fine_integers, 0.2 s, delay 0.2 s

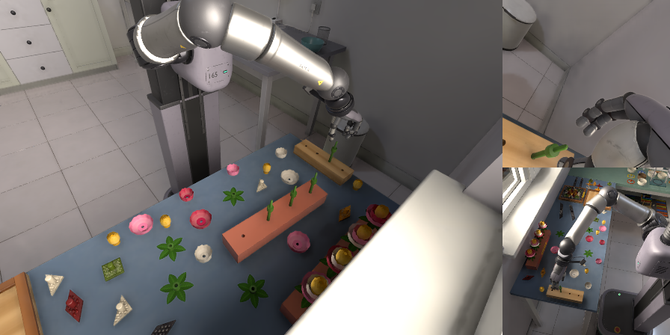R 482 163 133, 0 0 -100, 32 95 0, 36, tips 13 15 105, 20 64 105, 5 63 105, -8 34 55. Base. Camera 723 -423 549, -51 50 -70, 66 75 6
48187,16276,13325,5154,30986,-27,3638,1258,1467,10486,2019,6390,10530,493,6340,10540,-842,3378,5518,0,0,0

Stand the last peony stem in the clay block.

48190,16201,13054,5157,30972,21,3693,1272,1475,10488,2016,6395,10527,488,6282,10534,-843,3358,5467,-2,-4,1
